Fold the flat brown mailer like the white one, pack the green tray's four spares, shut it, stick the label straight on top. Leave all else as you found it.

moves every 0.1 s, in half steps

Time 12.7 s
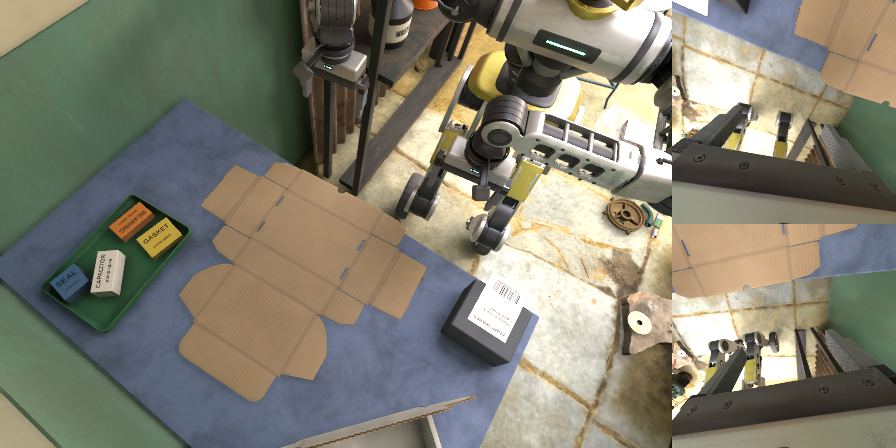C564 R504658398500600500410500544110e506599470 L569670352500600500411500545110e638623332

hold
R500496500 L500496500
R500486500e500486500 L500486500e500486500
R500472500e500472500 L500472500e500472500
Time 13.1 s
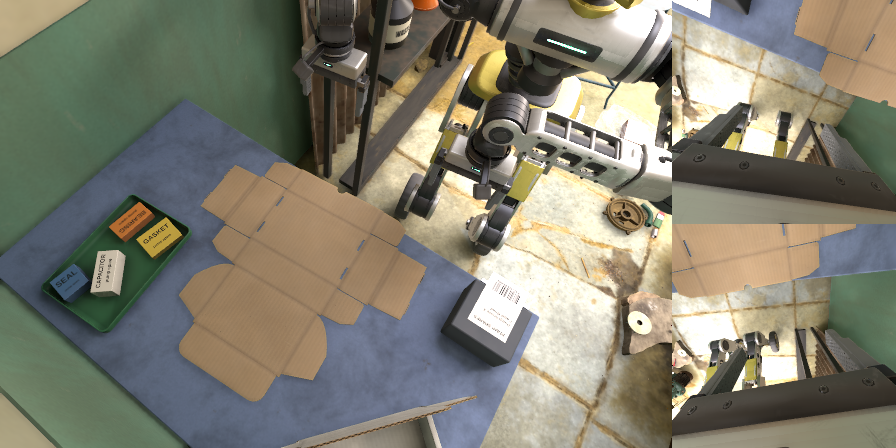C564 R504655398500600500410500544110e506598470 L569667352500600500411500545110e638622332

R500460500e500462500 L500460500e500462500
R500452500e502456500 L500452500e500456500
R500452500e502456500 L500452500e500454500
R500458500e500460500 L500458500e500458500
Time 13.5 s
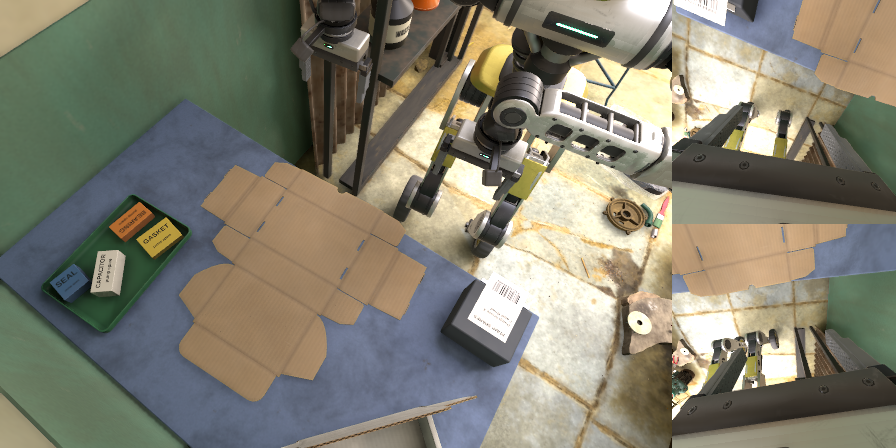C564 R504645398500600500410500544110e506589470 L569657352500600500411500545110e638612332

R500460500e500460500 L500460500e500460500
R500460500e500460500 L500460500e500460500
R500462500e500460500 L500462500e500462500
R500462500e500462500 L500462500e500462500
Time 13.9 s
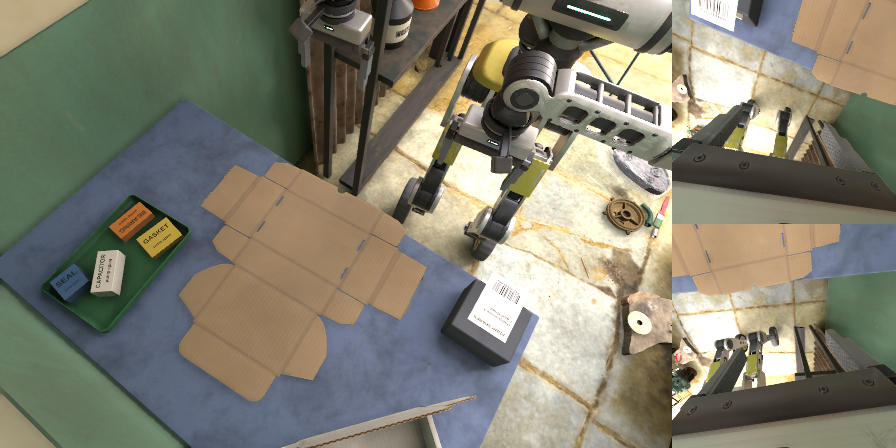C564 R504637398500600500410500545110e506580470 L569649352500600500411500545110e638604332

R500464500e500464500 L500464500e500464500
R500464500e500464500 L500464500e500464500
R500464500e500462500 L500464500e500464500
R500462500e500462500 L500462500e500462500
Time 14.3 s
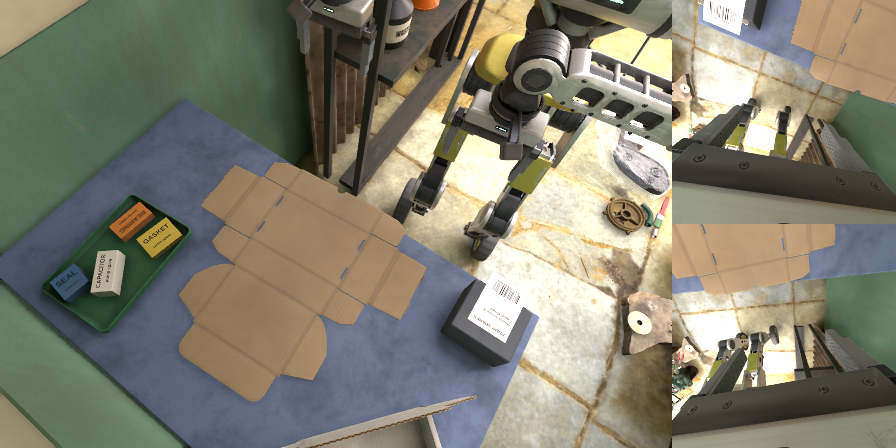C564 R504629398500600500410500545110e506572470 L569641352500600500411500545110e638596332

R500464500e500462500 L500464500e500462500
R500464500e498462500 L500464500e500462500
R500468500e498462500 L500468500e500464500
R500476500e498470500 L500476500e500470500
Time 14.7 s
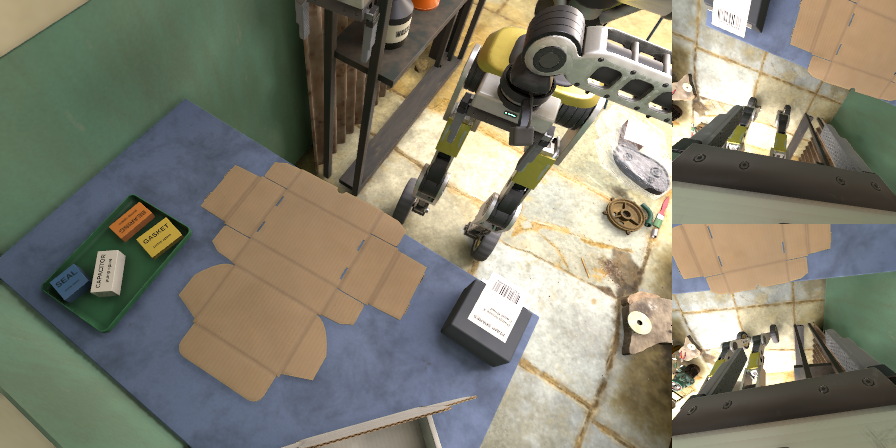C564 R504621398500600500410500544110e506564470 L569633352500600500411500545110e638588332

Re498484500 L500490500
hold
hold
L500498500
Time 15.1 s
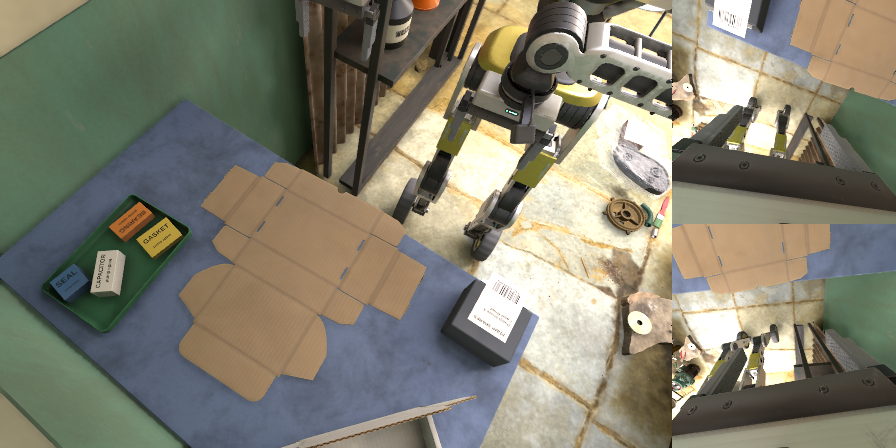C564 R504621398500600500410500545110e506562470 L569633352500600500411500545110e638586332

hold
hold
R498500502
R496506503
R493514507
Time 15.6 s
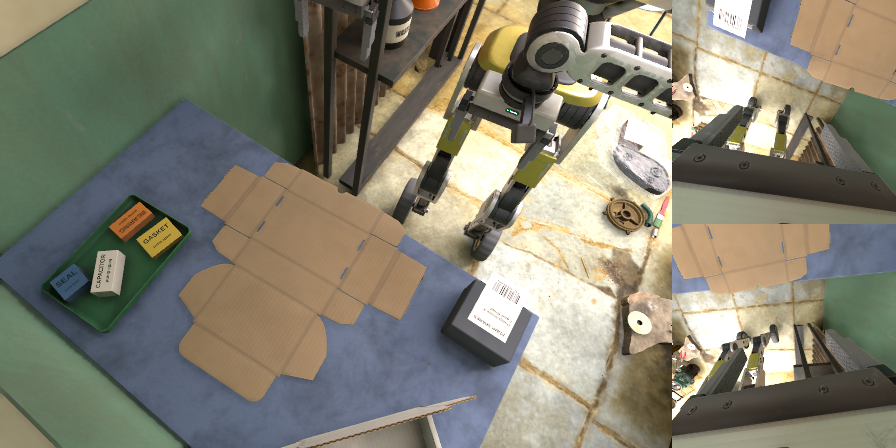C564 R504621398500600500410500545110e506562471 L569633352500600500411500545110e638586332

R489522511502502502500e493524507
R484532514e491536509
R484542518502502502500e491544511
R483548520502502502500e492548517
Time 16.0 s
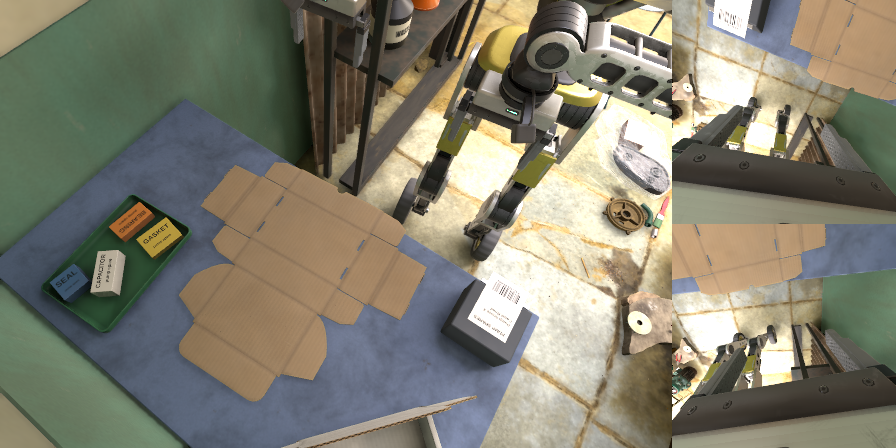C564 R501628401499600501411498546110e504569473 L569633352500600500411500545110e638586332

R485556522504504502500e492556517
R487564523504502502500e492568515
R491572521504502502500e494576513
R496578518501502504500
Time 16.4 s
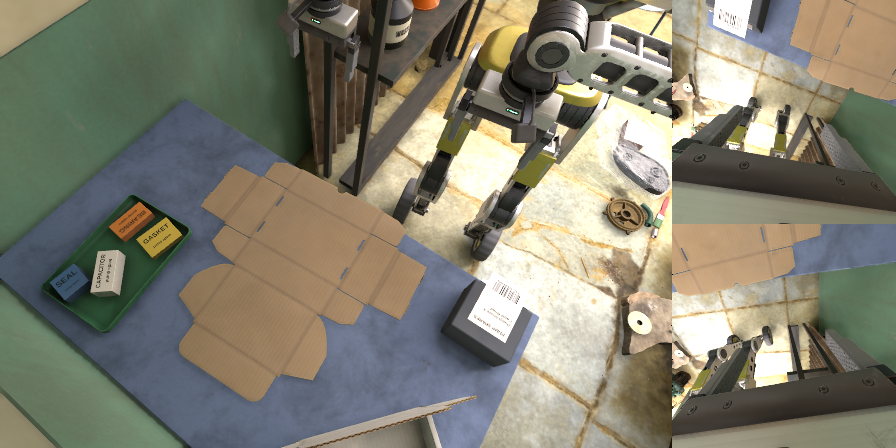C564 R498642406497600503412496547110e503584476 L569632352500600500411500545110e638585332

R504584517503500504500e504592513
R513586510e509588507
R524586503501498504500e514592502
R533588496499498504500e522604501
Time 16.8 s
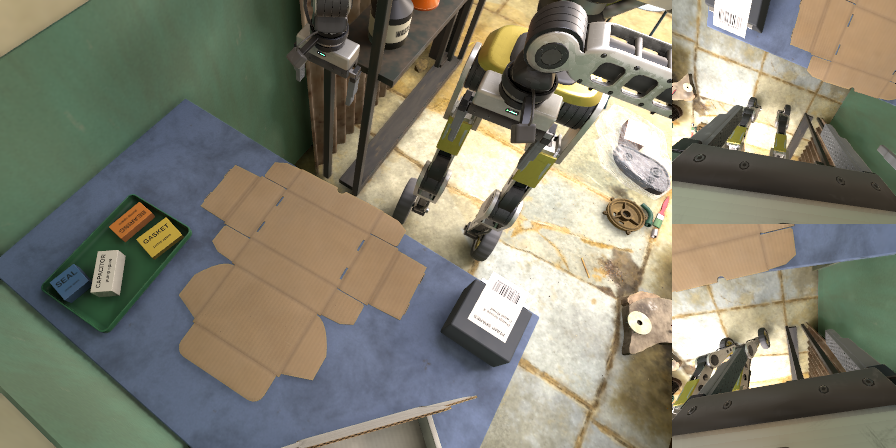C564 R500658408495600505412493547110e505604478 L569633352500600500411500545110e638586332

R542582489498496504500e529602494
R553578482496496503500e538602489
R560568471493496505500e545600481
R567560462491496505500e551596476
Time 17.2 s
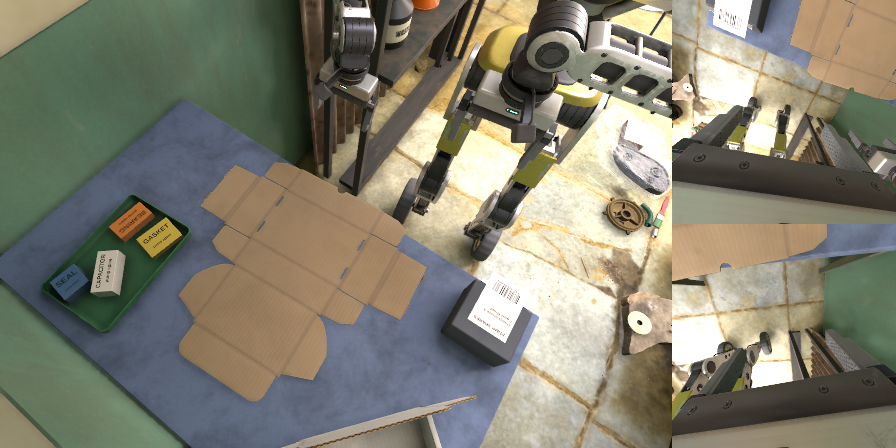C564 R512677404492600502411492545110e512627475 L569632352500600500411500545110e638586332

R574550457491496507500e556592471
R579540451489496507500e563588468
R581526446485496504500e567580464
R584514444483498504500e569570462
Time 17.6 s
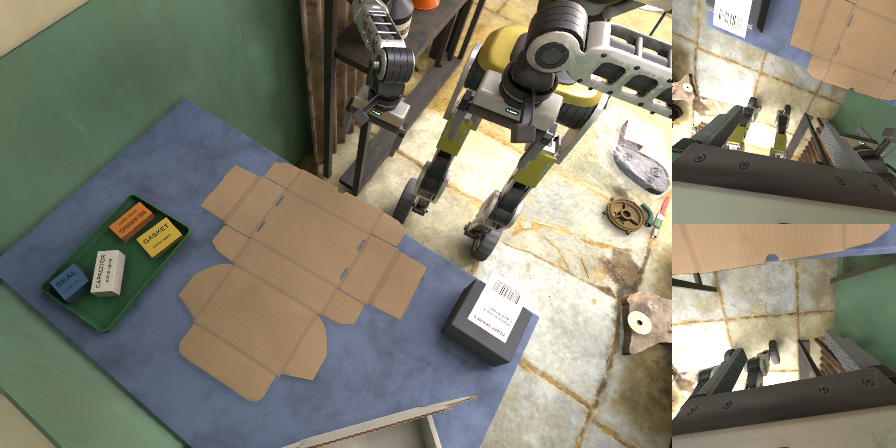C564 R526686395488599495410491543110e526645468 L569633352500600500411500545110e638586332

R584506444483498504500e570560460
R583498448485498504500e572552459
R581490450485498504500e570546458
R575482451483500504500e568538460
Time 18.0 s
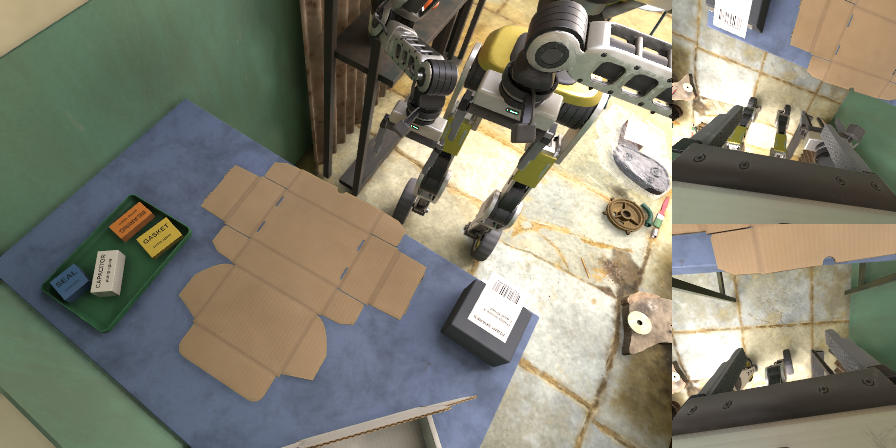C564 R546686382485597481410494542110e541657459 L569633352500600500411500545110e638586332

R568476454484500502500e563530462
R564472460486500502500e559522465
R557470465486500502500e555516467
R548470470488502500500e548512472
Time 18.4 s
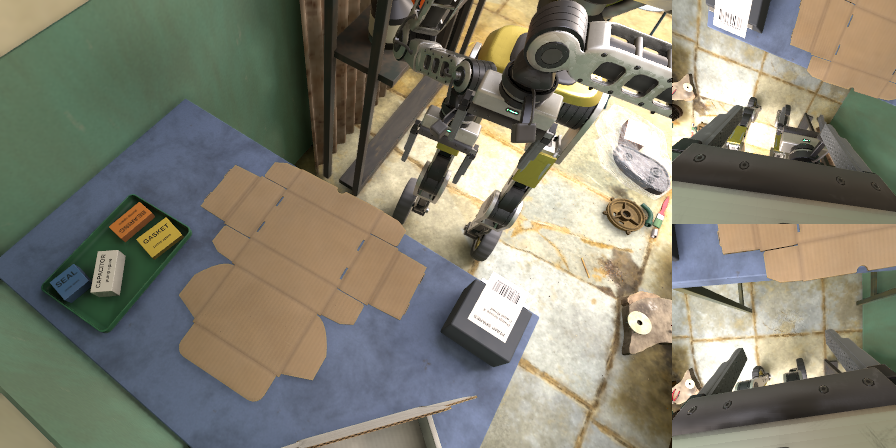C564 R560680373483594471410497543110e554662451 L569632352500600500411500545110e638586332

R539472475490502501500e541508475
R531476480490502501500e533506480
R524482487e524504487
R515486492496500499500e517502490
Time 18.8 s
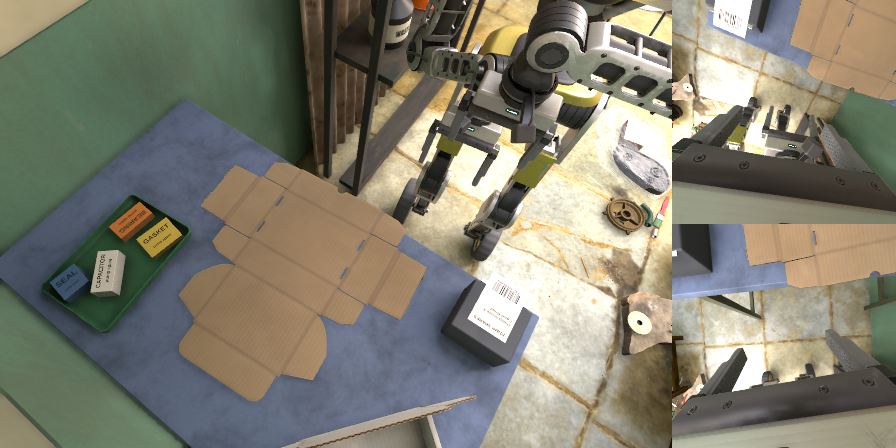C564 R567675369482592465410499545110e561664446 L569633352500600500411500545110e638586332

R509492495
hold
hold
hold
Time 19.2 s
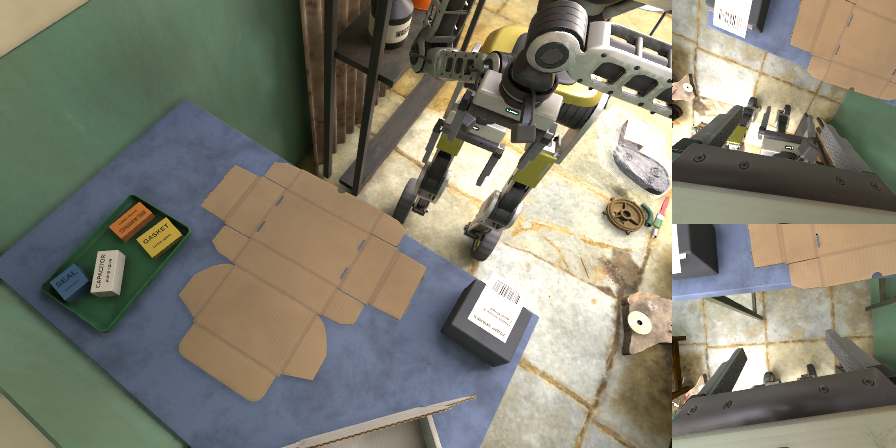C564 R568674368482591464410500544110e562664446 L569633352500600500411500545110e638586332

Le504478501
Le501452504
Le503434508
Le502432512
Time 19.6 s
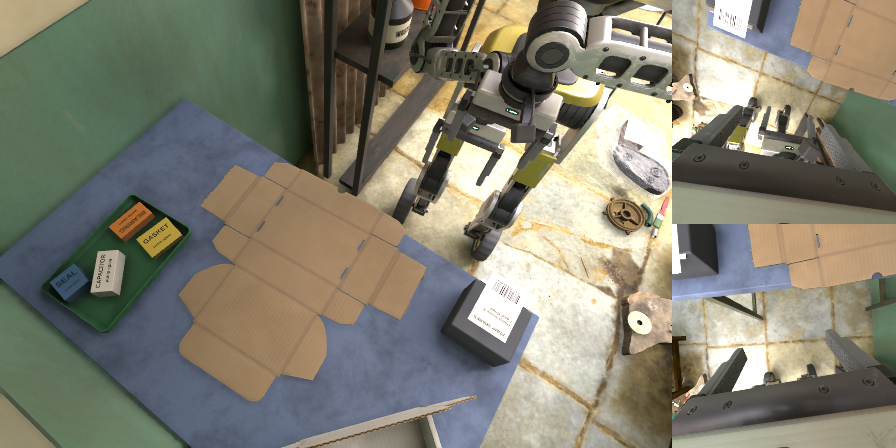C564 R568674368482591464410500544110e562664446 L569633352500600499411500545110e638577333

Le500432518
L500500502e497432524
Le494434530
L498496500e496442530
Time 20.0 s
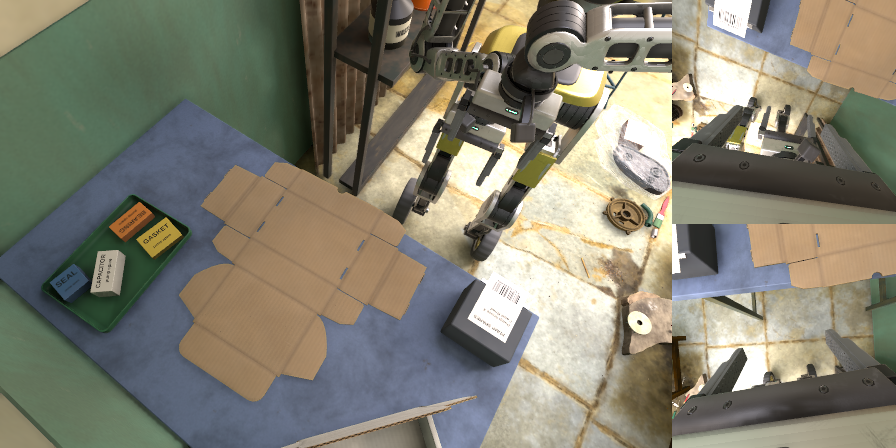C564 R568674368482592464410500544110e562664446 L569633352500600499411500545110e638562338

L494488501503496504500e502464516
L487476504507490509500
L478456511512480516500
L467436520517472524500
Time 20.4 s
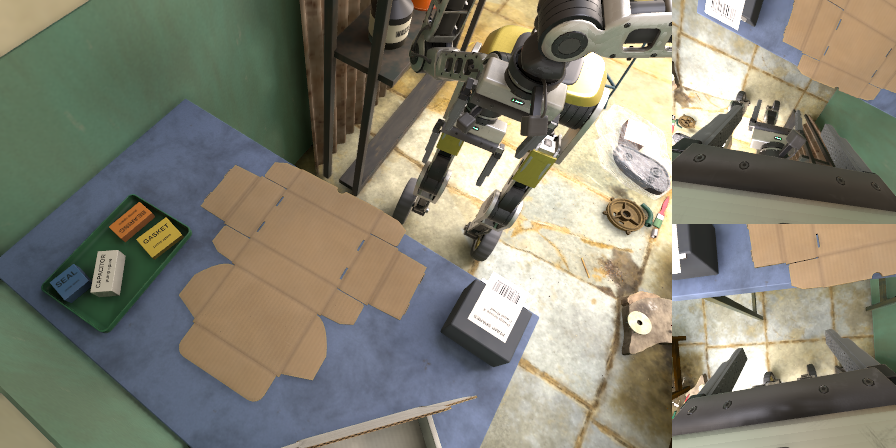C564 R568674368482591464410500544110e562664446 L565625354491599506407489535110e639557340

L456410533526464532500
L450388542536456537500
L450376548542454536500e536476501
L453372553548456534500e532478502
